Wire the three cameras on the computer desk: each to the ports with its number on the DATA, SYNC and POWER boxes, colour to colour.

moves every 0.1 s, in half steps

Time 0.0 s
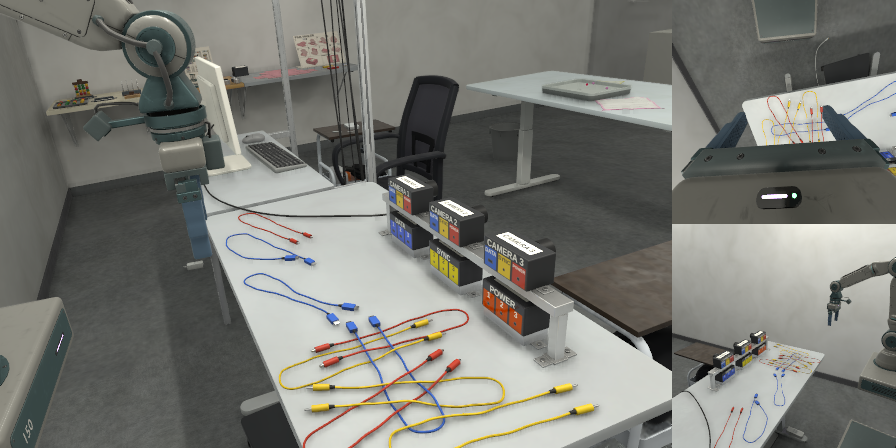C523 R451568401499600500473500596110e372473387

hold
B500500503
B502500511
B504500523
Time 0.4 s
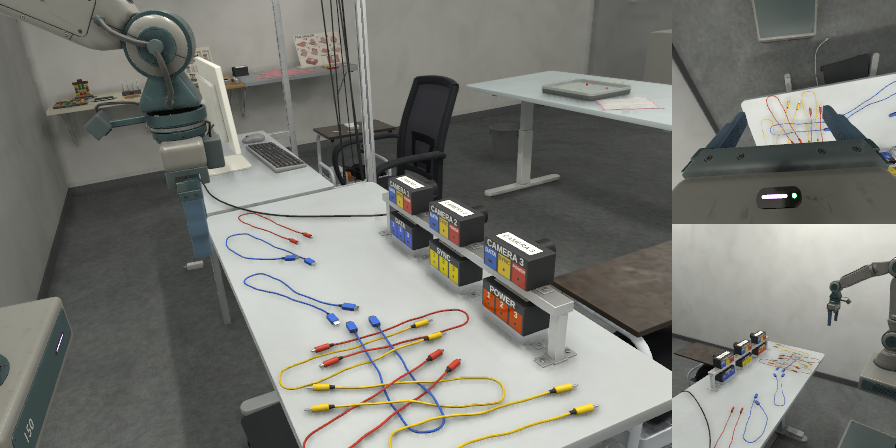C523 R451567403499600500472500596110e372473388

B506500535
R500500503 B507500546
B509500555
B510501564
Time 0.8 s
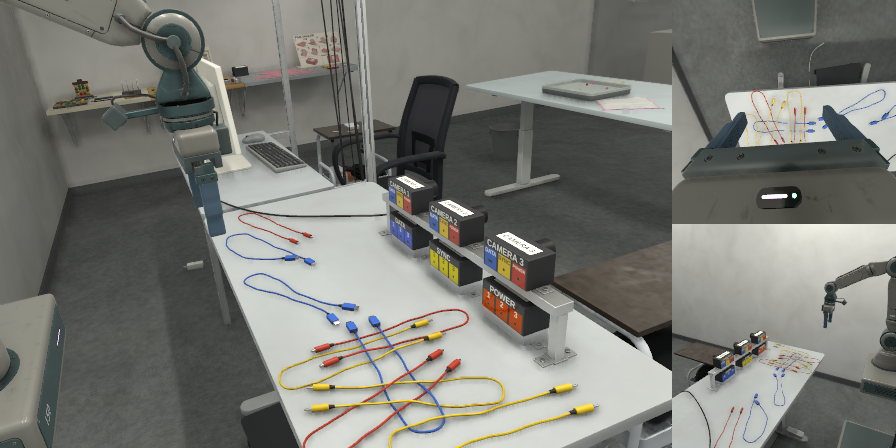C523 R450567418499600500459500591110e374473392

B511501571
B512501577
R498500501 B513501580
B514501584
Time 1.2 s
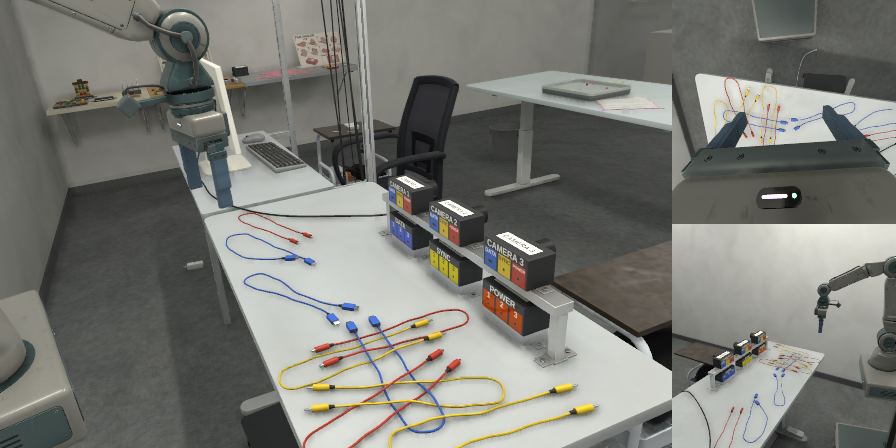C523 R444568442499600499440500580110e375473399

B514501585
B514501585
B513501582
B513501579
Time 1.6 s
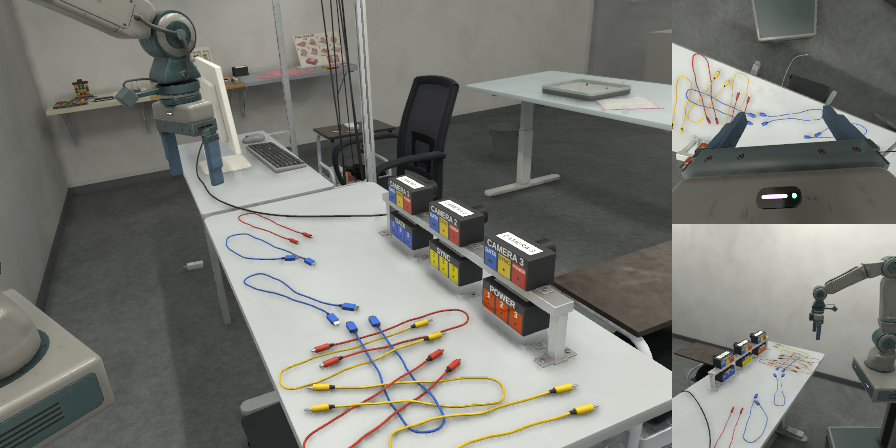C523 R432568466500600499423500564110e375473408

B512501573
B511501566
B509501558
B508501549
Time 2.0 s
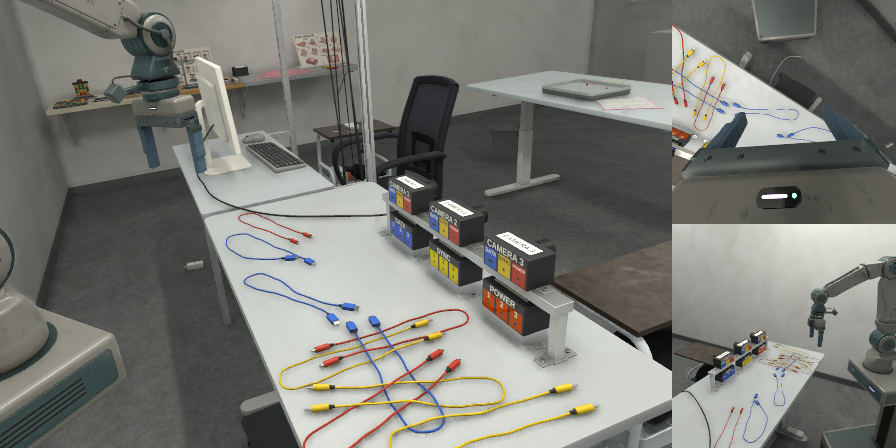C523 R419568482500600499413500548110e374473415

R502500499 B506501538
B504500527
B502500515
R503498497 B502500504
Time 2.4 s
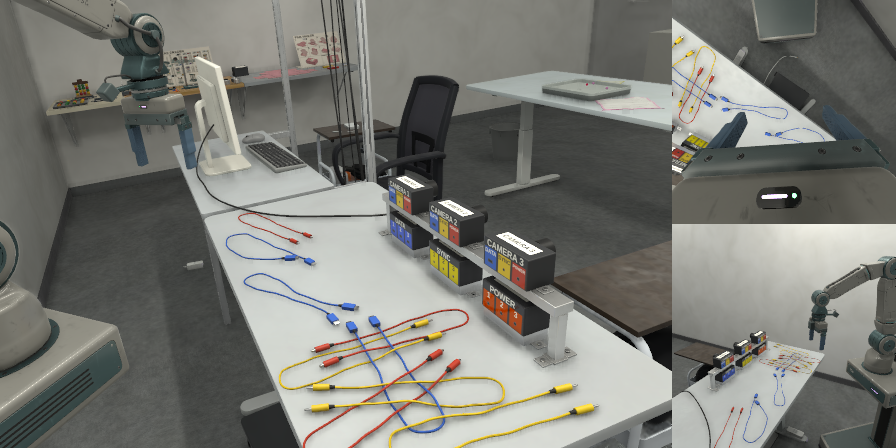C523 R414568487500600499409500542110e373473418

R502500499 B504500492
B507500479
R501500502 B512500465
R503500500 B517500453
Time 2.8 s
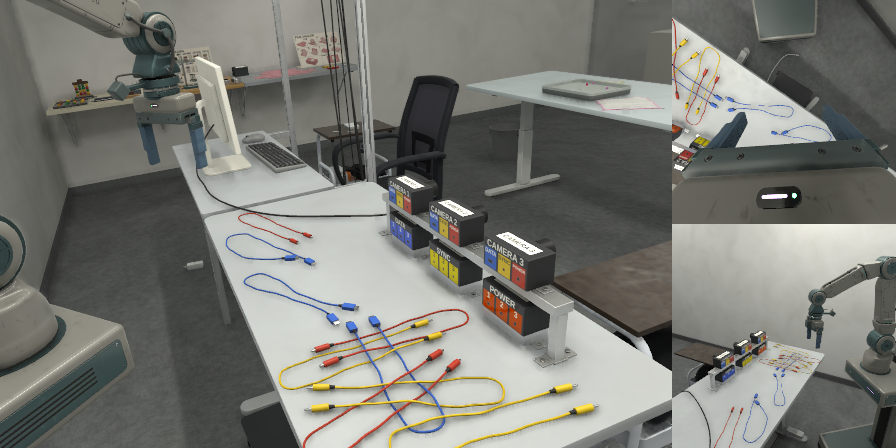C523 R421567487500600499412500548110e375473420

B521499443
B524499433
R502500499 B526498426
B528498421
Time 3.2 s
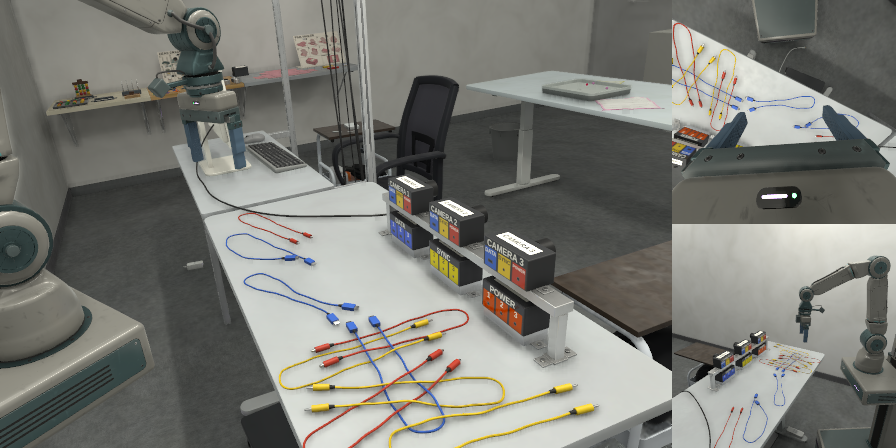C523 R443568482500600499423500563110e384473425

B529498417
B530498416
B530497415
B530497417
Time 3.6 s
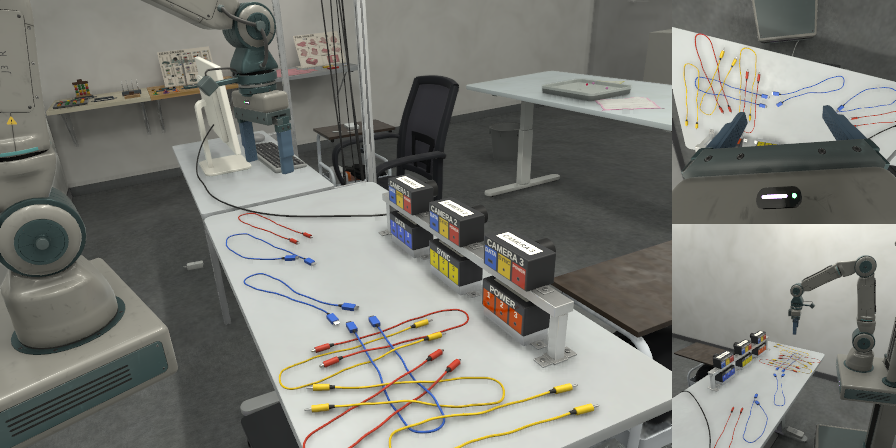C523 R464568473499600499437500578110e397473429

B528498422
B526498431
B523498439
B519499447
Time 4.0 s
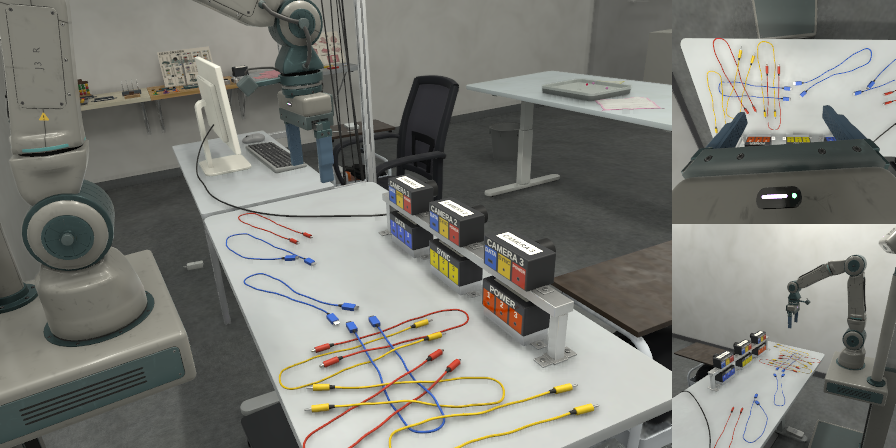C523 R486568457499600499456500590110e409473430

B515499459
B511499471
R498498501 B507499483
R500500503
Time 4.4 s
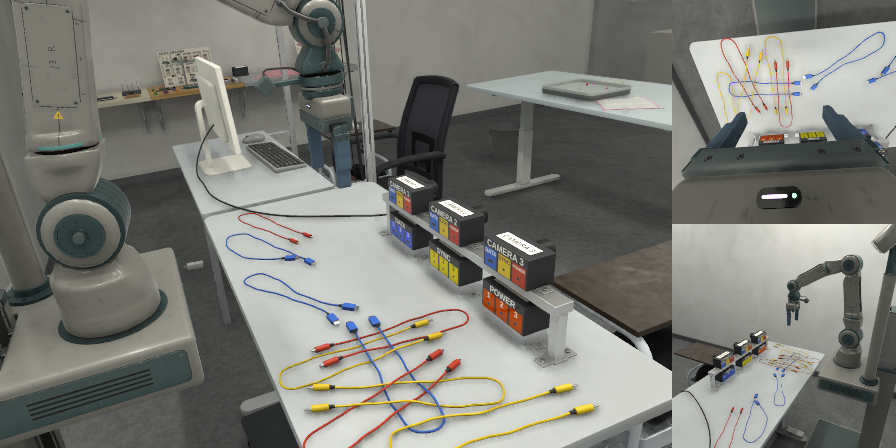C523 R492568451499600500463500593110e414473430

hold
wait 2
R500500500
hold
hold
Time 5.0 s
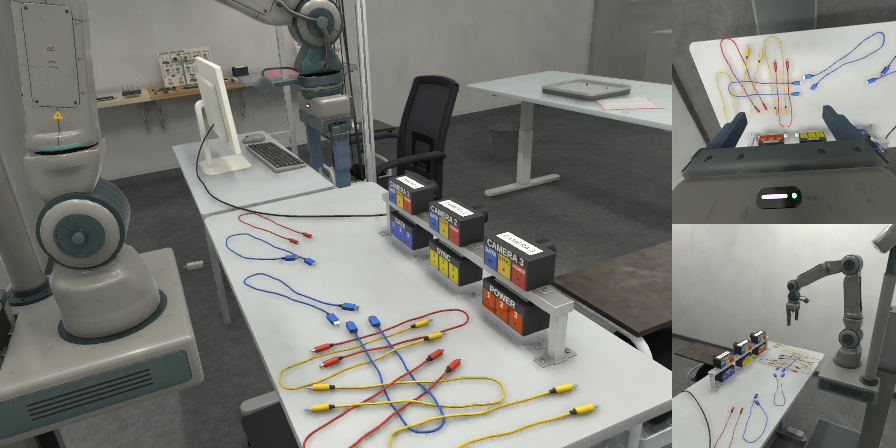C523 R492568452499600499463500593110e414473430

hold
R500502500 B500500500
R500508500e500508500
R500520500e500520500
R500532500e500534500
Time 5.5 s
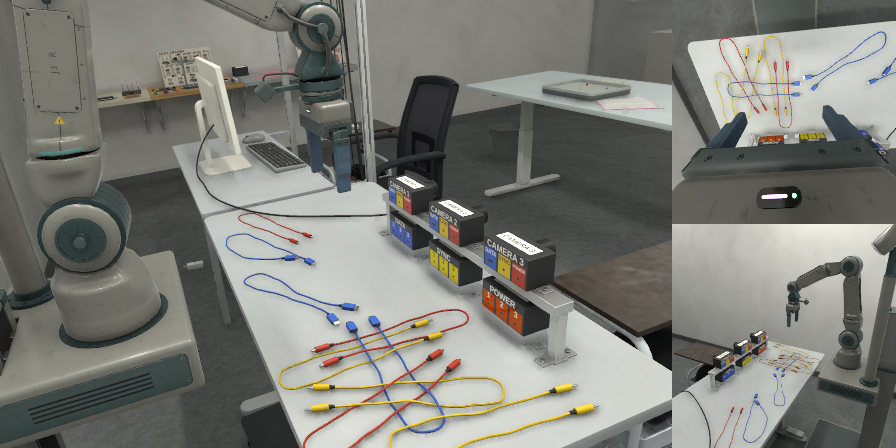C523 R492570452499600499463500593110e415475430

R500542500e500542500
R500552500e503546500
R500554500e504546502
R500548500e501544502
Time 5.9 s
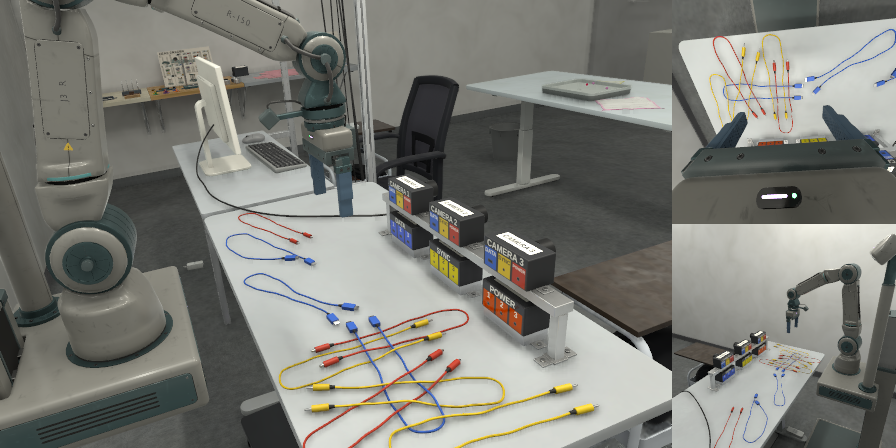C523 R492581452499600499463500593110e415484430

R500542500e500544500
R500542500e500544500
R502544499e500544500
R500546500e500544500
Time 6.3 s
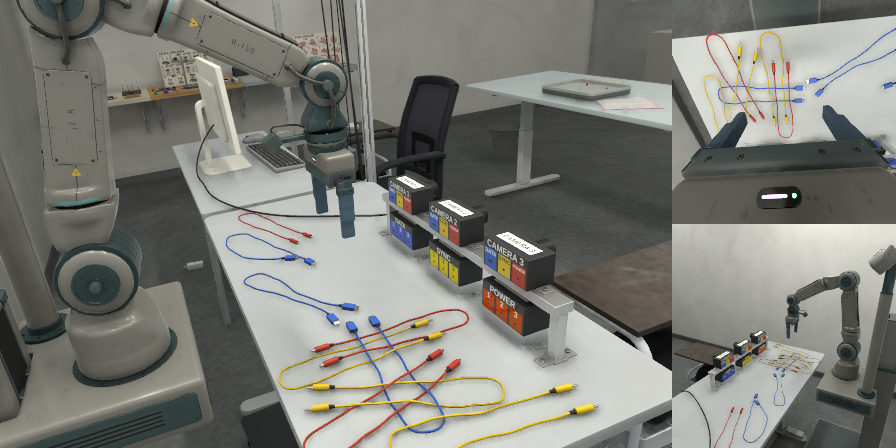C523 R492590452499600499463500593110e415493430

R500546500e500544500
R500544500e500544500
R500542500e500544500
R500542500e499544498
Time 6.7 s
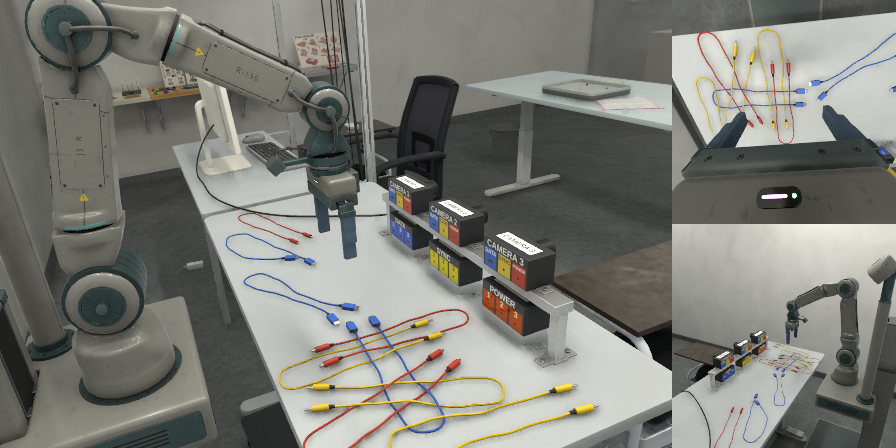C523 R492598452499600499463500593110e415502430

R500544500e500544500
R500544500e500544500
R500544500e500544500
R500542500e499544498
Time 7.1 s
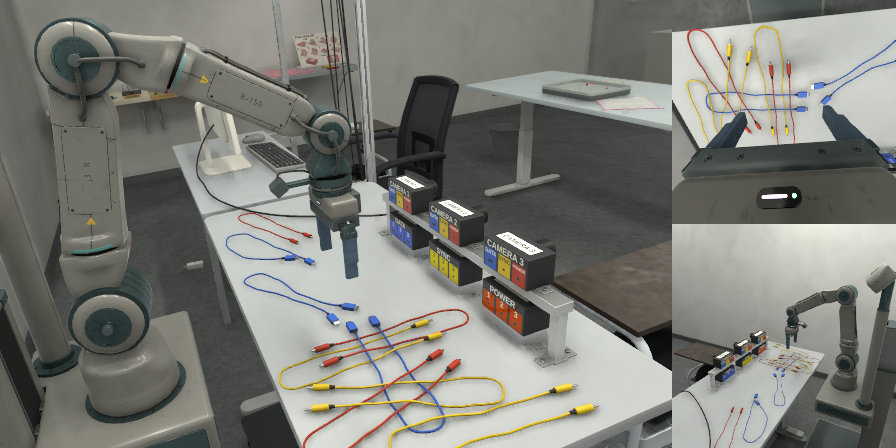C523 R492608452499600499463500593110e415511430

R500538500e497544500
R500530500e494544500
R500520500e494532500
hold
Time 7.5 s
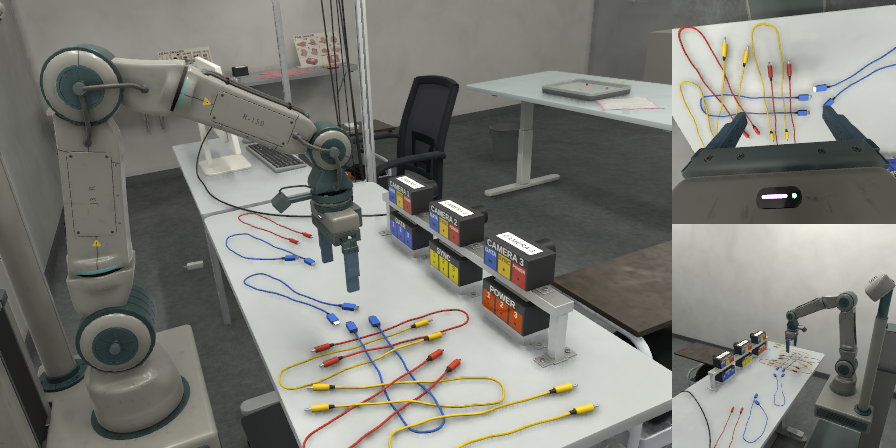C523 R492614452499600499463500593110e414520430

hold
R502504499500500500460
R519516492500500500460
R541528484502498499460
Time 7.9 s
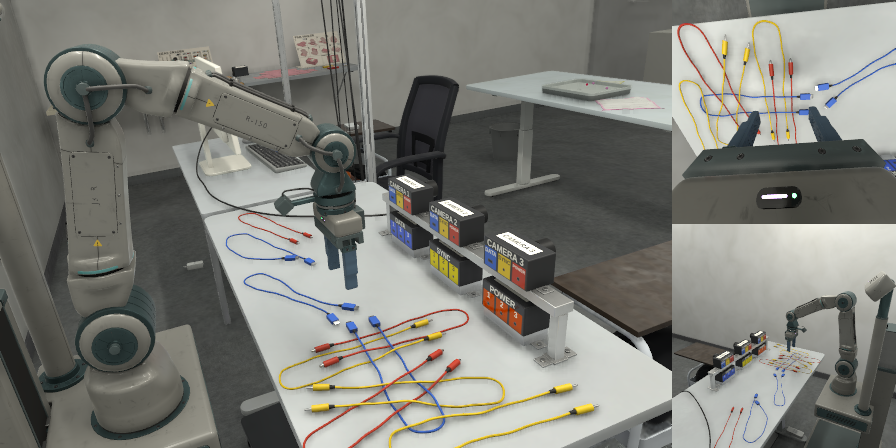C523 R494616451499600500463500593055e416520430

R569546476505490488460
R589558472511480475469
R600564473519470463500
R604560475526462457500
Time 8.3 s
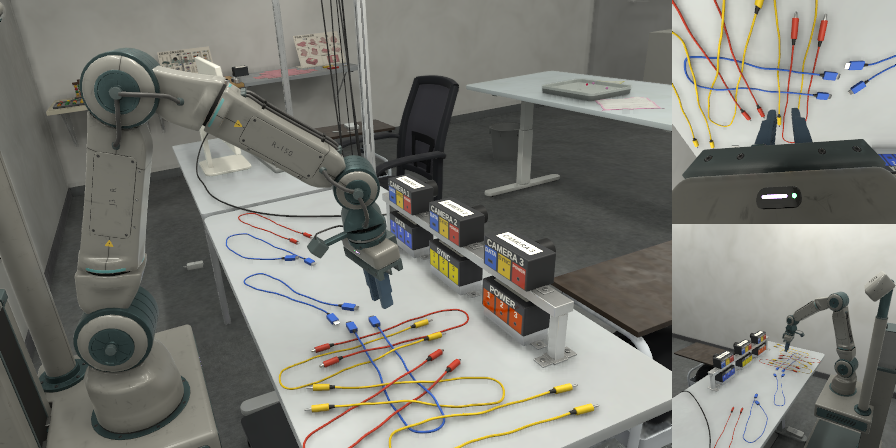C523 R512627446516598511449499586021e427522431

R604558475528462458500
R603558473526468462500e584532442
R583558477518480475500e582534442
R551554480
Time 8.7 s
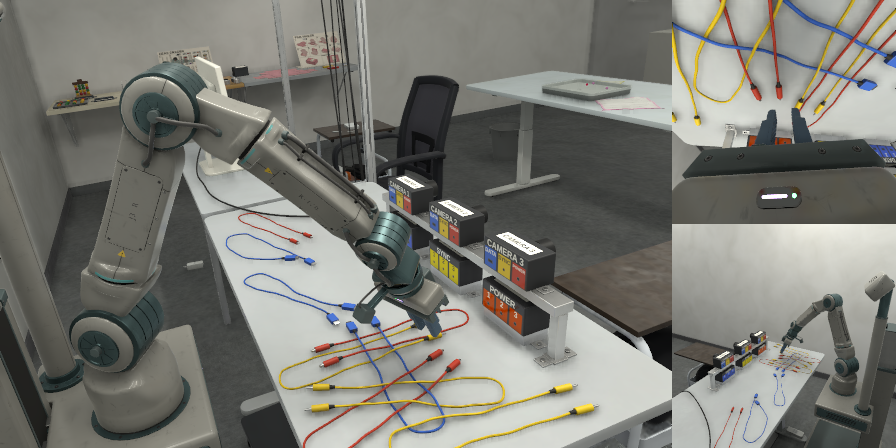C523 R530639441532590530433499574021e443528422

R522540495
R507526499500500497500
R500512500
R500506500
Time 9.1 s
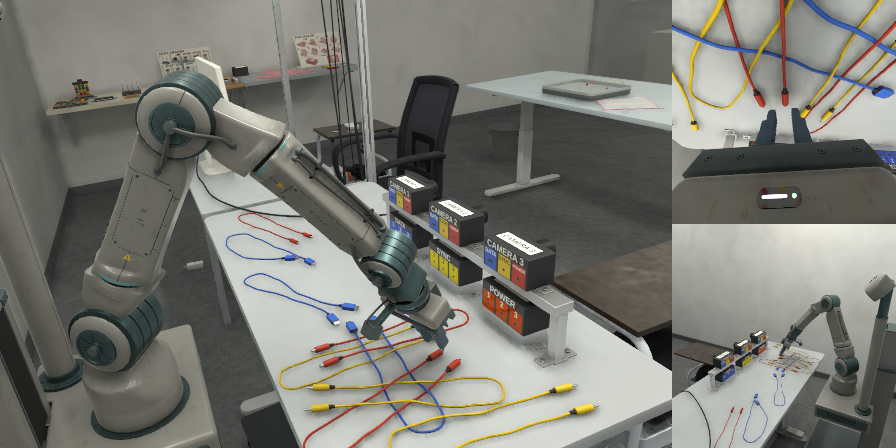C523 R532644440533589531433500574021e448531419

hold
hold
hold
R500514503500504500500
R498530504500508500500
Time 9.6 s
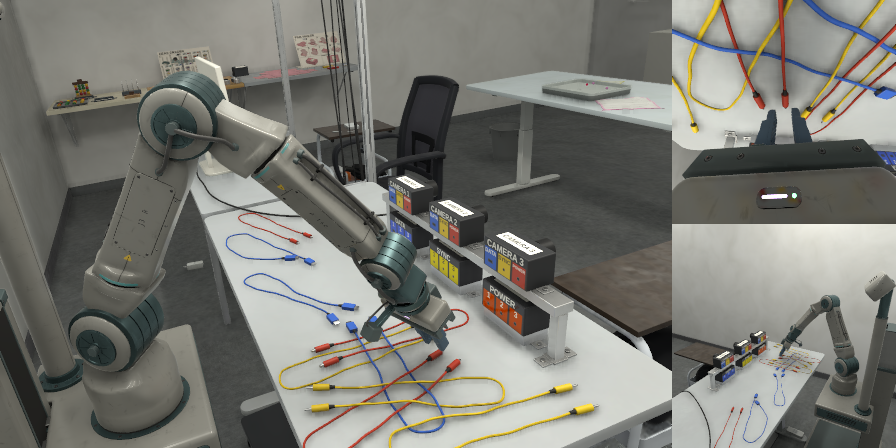C523 R532646441534589530434500575021e449531419

R498540504
R500536503500504500500
R500524500
R498512501
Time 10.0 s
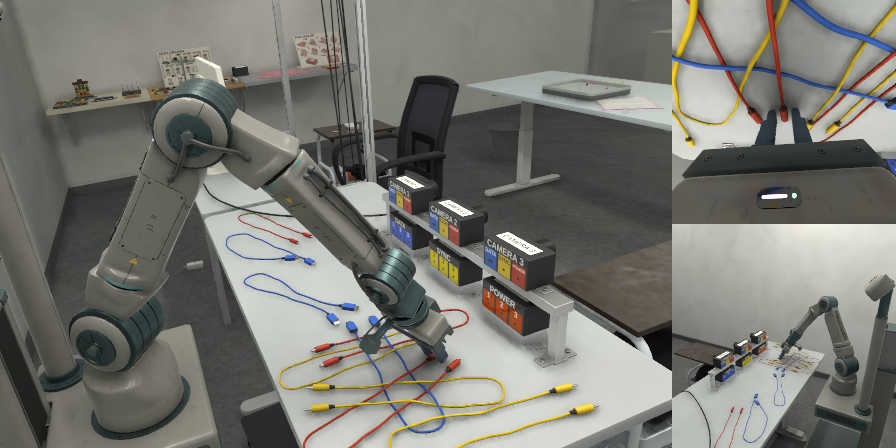C523 R532652441535589529436500577021e453534417

hold
hold
R500502500498500501479
hold
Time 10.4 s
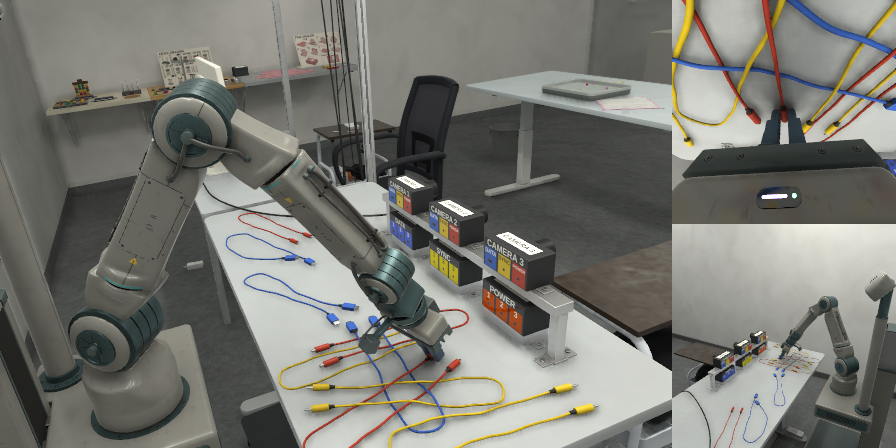C523 R531652442535589529436500577010e453534418

R503500497500500500500
hold
hold
hold
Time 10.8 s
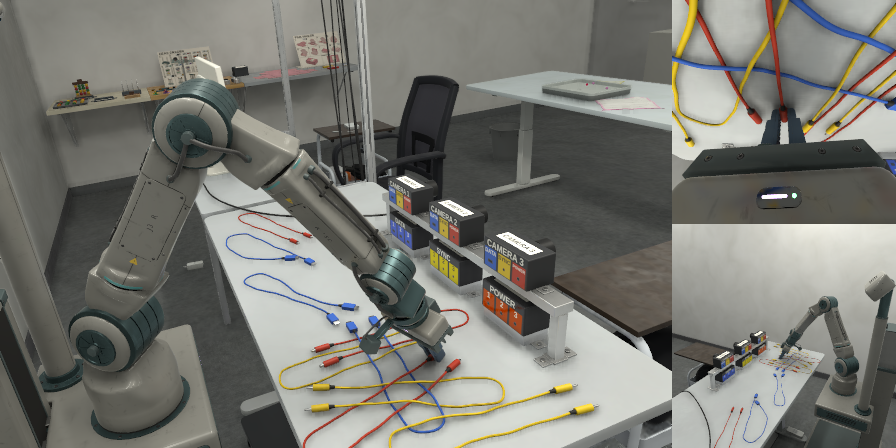C523 R531652441534589529436500577010e453534418

R500478500
R503456500500502500500
R510434499500508500500
R523432499502516499500
